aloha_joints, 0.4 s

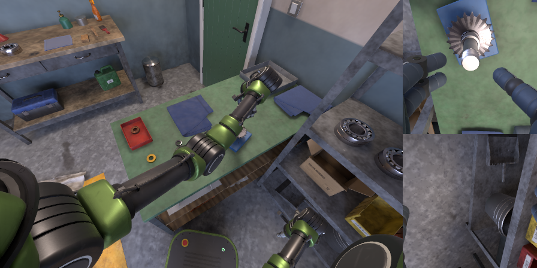R joints 41 -20 105 0 -100 0, 288 -399 722, 32 -27 -91, 68 -60 42, 126, tips 0 -75 146, 12 74 147, -12 74 147. L joints -34 54 58 -36 -92 -122, 689 -108 1061, 0 0 -100, 85 52 0, 48, tips 0 33 145, 12 -32 147, -12 -32 147. Torso joints 646. Base. Camera 106 9 1642, 58 9 -81, 15 -99 0
[-0.589, 0.938, 1.005, -0.626, -1.598, -2.134, 0.38, 0.000, 0.033, 0.145, 0.012, -0.032, 0.147, -0.012, -0.032, 0.147, 0.716, -0.357, 1.839, 0.007, -1.740, 0.000, 1.00, 0.000, -0.075, 0.146, 0.012, 0.074, 0.147, -0.012, 0.074, 0.147, 0.646, 0.000, 0.000, 0.000]

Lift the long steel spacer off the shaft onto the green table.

[-0.589, 0.920, 0.968, -0.625, -1.553, -2.101, 0.39, 0.000, 0.033, 0.145, 0.012, -0.032, 0.147, -0.012, -0.032, 0.147, 0.716, -0.357, 1.839, 0.007, -1.740, 0.000, 1.00, 0.000, -0.075, 0.146, 0.012, 0.074, 0.147, -0.012, 0.074, 0.147, 0.646, 0.000, 0.000, 0.000]
